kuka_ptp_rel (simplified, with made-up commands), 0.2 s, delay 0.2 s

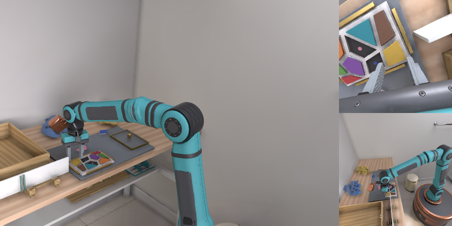R joints -25 10 99 0 70 21, 685 286 47, 1 0 -100, -7 100 0, 47. Base. Camera -672 705 916, 76 -51 -40, -51 -85 11

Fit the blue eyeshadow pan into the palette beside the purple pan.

PTP_REL {A1 3.26, A2 1.83, A3 -2.88, A4 0.12, A5 1.25, A6 10.70}
